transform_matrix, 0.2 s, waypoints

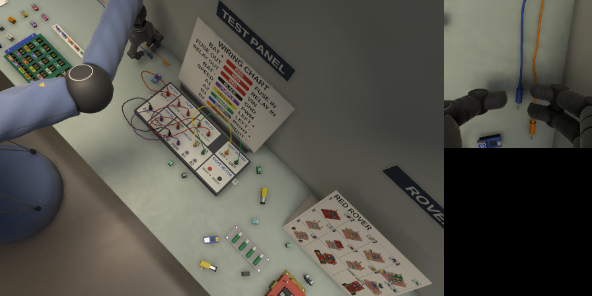R 935 9 38, 10 2 -99, 97 20 10, 28, tips 0 -26 159, 15 25 160, -15 25 160. Base. Camera 619 -747 1277, 28 17 -94, 83 -53 15
matrix: -0.198 0.975 0.102 0.935 0.980 0.197 0.023 0.009 0.003 0.104 -0.995 0.038; gripper: 0.028; thumb: 0.000 -0.026 0.159; index: 0.015 0.025 0.160; middle: -0.015 0.025 0.160
base: 0.000 0.000 0.000

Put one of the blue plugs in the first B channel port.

matrix: -0.198 0.974 0.113 0.936 0.980 0.196 0.025 0.009 0.003 0.116 -0.993 0.033; thumb: 0.000 -0.025 0.159; index: 0.015 0.024 0.160; middle: -0.015 0.024 0.160
